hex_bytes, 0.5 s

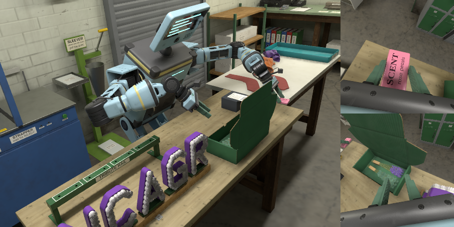R 118 584 1074, 73 69 0, -3 4 -100, 35. L 564 720 1431, 52 77 -38, -57 -2 -82, 53. Base. Camera 829, -4 47 88, 100 7 0

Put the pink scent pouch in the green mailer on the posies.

800800800800800800AF476D9C274C7B37FB86F868800800800
